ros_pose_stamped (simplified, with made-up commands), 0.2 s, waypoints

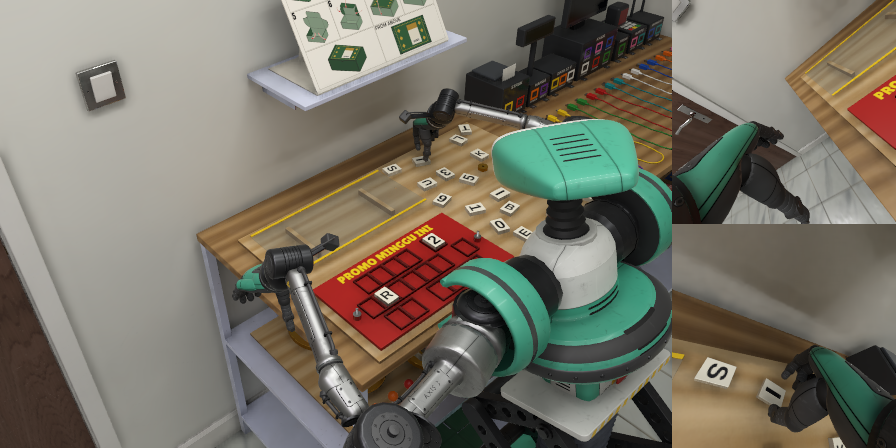R 718 -303 888, 1 1 -100, 91 -42 0, 26, tips 15 18 124, 15 75 125, 6 44 75, -10 40 66, -22 39 60. L 419 414 981, -1 0 -100, -100 0 1, 96, tips 15 12 123, 21 -106 124, 4 -106 125, -13 -107 122, -28 -104 102. Base. Camera -387 874 1898, 62 -48 -62, -64 -77 -5
right_pose: {position: {x: 0.7183, y: -0.3031, z: 0.8875}, orientation: {x: -0.842, y: -0.539, z: -0.005, w: 0.002}}
right_gripper: {position: 0.0258}
right_thumb: {thumb_x: 0.0152, thumb_y: 0.0185, thumb_z: 0.1244}
right_index: {index_x: 0.0153, index_y: 0.0751, index_z: 0.1252}
right_middle: {middle_x: 0.0063, middle_y: 0.0435, middle_z: 0.0746}
right_ring: {ring_x: -0.0101, ring_y: 0.0402, ring_z: 0.0665}
right_little: {little_x: -0.0217, little_y: 0.0391, little_z: 0.0597}
left_pose: {position: {x: 0.4195, y: 0.4137, z: 0.9812}, orientation: {x: 0.705, y: -0.709, z: -0.004, w: 0.001}}
left_gripper: {position: 0.0960}
left_thumb: {thumb_x: 0.0151, thumb_y: 0.0120, thumb_z: 0.1231}
left_index: {index_x: 0.0211, index_y: -0.1057, index_z: 0.1242}
left_middle: {middle_x: 0.0040, middle_y: -0.1062, middle_z: 0.1253}
left_ring: {ring_x: -0.0125, ring_y: -0.1069, ring_z: 0.1216}
left_little: {little_x: -0.0281, little_y: -0.1044, little_z: 0.1022}
base: {forward: 0.0000, left: 0.0000, turn_left: 0.000}

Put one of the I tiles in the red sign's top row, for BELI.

right_pose: {position: {x: 0.7177, y: -0.3012, z: 0.8791}, orientation: {x: -0.840, y: -0.543, z: -0.005, w: 0.002}}
right_gripper: {position: 0.0257}
right_thumb: {thumb_x: 0.0152, thumb_y: 0.0188, thumb_z: 0.1252}
right_index: {index_x: 0.0154, index_y: 0.0753, index_z: 0.1252}
right_middle: {middle_x: 0.0063, middle_y: 0.0436, middle_z: 0.0748}
right_ring: {ring_x: -0.0101, ring_y: 0.0403, ring_z: 0.0666}
right_little: {little_x: -0.0215, little_y: 0.0392, little_z: 0.0597}
left_pose: {position: {x: 0.4194, y: 0.4136, z: 0.9812}, orientation: {x: 0.705, y: -0.709, z: -0.004, w: 0.001}}
